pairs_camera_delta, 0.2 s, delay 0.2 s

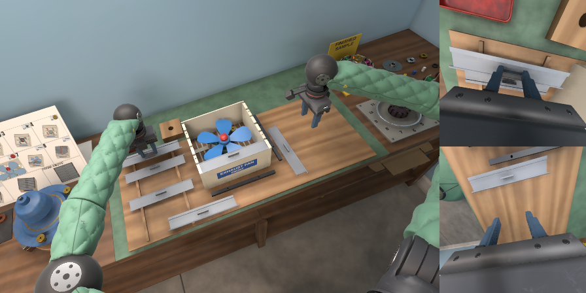R 314 -99 923, 12 57 81, -36 -74 57, 54. L -275 23 1026, 11 57 81, 94 -33 10, 40. Base. Camera 879, -11 -58 -81

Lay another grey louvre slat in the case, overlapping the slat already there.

R: position x=+0 y=+0 z=+0 | L: position x=+14 y=-52 z=-79 rotation rx=+1.5 ry=+7.7 rz=+10.8 grip=-10 | base forward=+0 left=+0 turn_left=+0.0
